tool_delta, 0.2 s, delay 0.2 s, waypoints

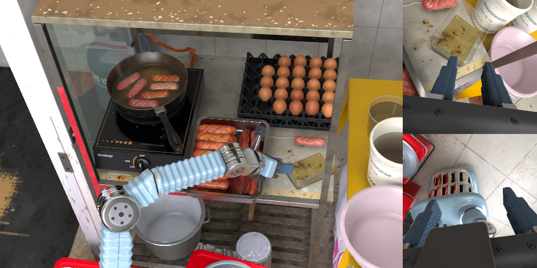R 202 1242 468, 0 100 0, 58 0 -81, 94. L 133 1369 1022, 64 67 38, 68 -26 -69, 37. Camera 1518, -6 76 64, 100 7 0

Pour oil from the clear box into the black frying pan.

R500500500 L524528566488509543497
